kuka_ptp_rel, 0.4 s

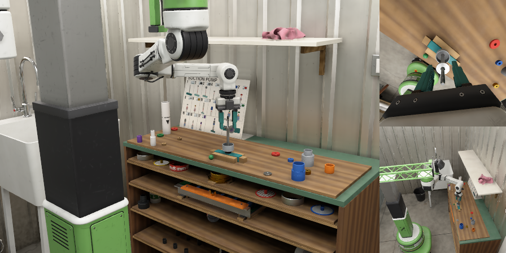R joints -77 74 101 112 -71 -86 92, 691 116 158, 0 0 -100, 77 -63 0, 45. Torso joints 529. Base. Camera -636 -907 607, 70 66 -26, 68 -74 -3

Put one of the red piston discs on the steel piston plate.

PTP_REL {A1 0.03, A2 0.54, A3 -0.71, A4 0.39, A5 -0.74, A6 -0.53, A7 -0.15}
GRIP(53.5)
